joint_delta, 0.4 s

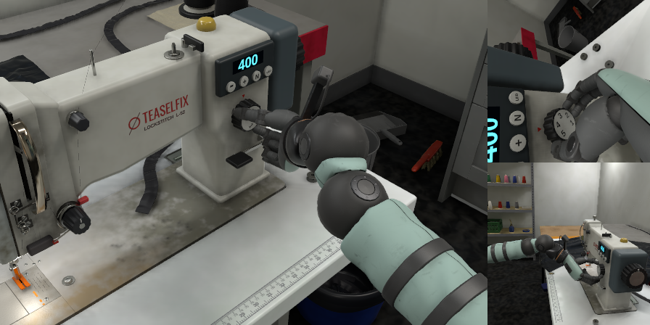R joints 7 16 94 24 -49 110, 649 -158 915, 98 11 -14, 0 -76 -64, 45, tips 15 17 124, 23 78 125, 5 76 126, -12 43 56, -28 40 51. Torso joints 238. Base. Camera 137 343 1361, 58 -55 -59, -68 -73 1

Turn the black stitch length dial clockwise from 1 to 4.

R506439593508470482515t500491500i501509500m500510500r500498509l500498507 B500500500
